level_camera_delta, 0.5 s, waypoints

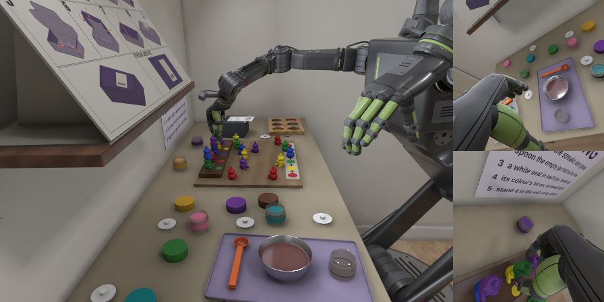R -65 358 1109, -2 100 2, -52 -3 85, 22, tips 15 21 124, 15 72 125, 6 45 71, -10 41 62, -22 40 55. L 248 185 477, 0 100 0, 99 0 15, 96, tips 15 12 123, 21 -106 124, 4 -106 125, -13 -107 122, -28 -104 102. Base. Camera 458, -2 37 93, 100 6 0

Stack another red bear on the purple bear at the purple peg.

R540480508500503500499t500499500m499499503r500500503l501499502 L500500500 B500500500
